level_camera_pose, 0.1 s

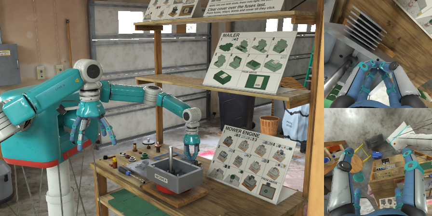R -220 308 980, 1 100 0, 32 -1 95, 126, tips 0 -73 123, 72 0 123, 0 72 123, -72 0 123. L 134 580 1525, -1 100 0, 86 1 51, 2, tips 0 7 123, 7 0 123, 0 -8 123, -8 0 122. Base. Camera 751, 0 21 98, 100 2 0
R445577495501600500532499595126t500500500i500500500m500500500r500500500 L533645631499600500586501551002t500500500i500500500m500500500r500500500 B500500500

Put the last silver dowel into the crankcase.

L533645631500600500586500551000t500486492i481500487m500520487r518500488
